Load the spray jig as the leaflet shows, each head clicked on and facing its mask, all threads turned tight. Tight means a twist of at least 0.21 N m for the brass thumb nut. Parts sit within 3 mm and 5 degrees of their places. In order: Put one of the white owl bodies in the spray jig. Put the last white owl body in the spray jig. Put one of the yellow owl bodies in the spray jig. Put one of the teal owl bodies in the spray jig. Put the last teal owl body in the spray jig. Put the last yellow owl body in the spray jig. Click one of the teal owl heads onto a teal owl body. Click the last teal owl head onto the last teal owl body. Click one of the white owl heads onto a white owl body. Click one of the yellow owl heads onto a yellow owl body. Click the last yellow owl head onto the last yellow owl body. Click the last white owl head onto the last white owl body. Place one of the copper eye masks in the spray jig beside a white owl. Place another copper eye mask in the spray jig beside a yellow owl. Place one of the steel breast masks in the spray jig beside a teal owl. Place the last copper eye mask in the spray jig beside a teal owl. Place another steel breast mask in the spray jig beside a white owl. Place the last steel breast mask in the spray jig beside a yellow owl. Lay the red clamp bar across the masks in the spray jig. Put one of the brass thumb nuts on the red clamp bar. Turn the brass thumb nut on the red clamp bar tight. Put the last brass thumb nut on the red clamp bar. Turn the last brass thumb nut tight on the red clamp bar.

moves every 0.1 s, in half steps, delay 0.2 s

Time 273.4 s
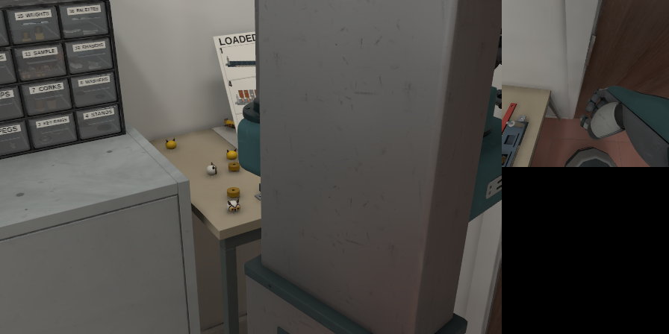C525 R607583504459585532591541507000t518556615i523571599m504572605e572455440

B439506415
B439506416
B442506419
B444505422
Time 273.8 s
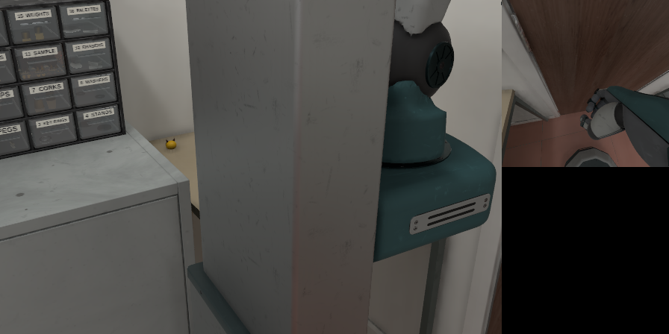C525 R607583467470585542589541481000t518556615i523571599m504572605e553455414

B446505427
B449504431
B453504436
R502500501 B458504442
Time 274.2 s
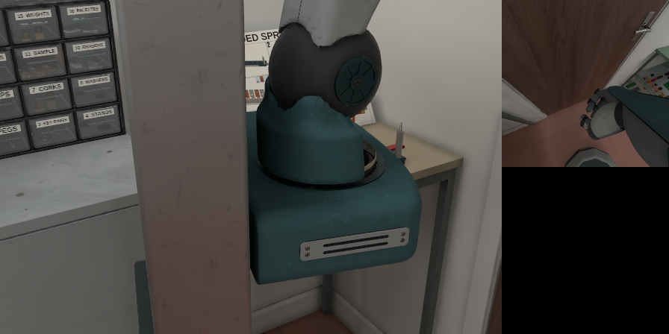C525 R601583442479585548584541463000t518556615i523571599m504572605e540455402

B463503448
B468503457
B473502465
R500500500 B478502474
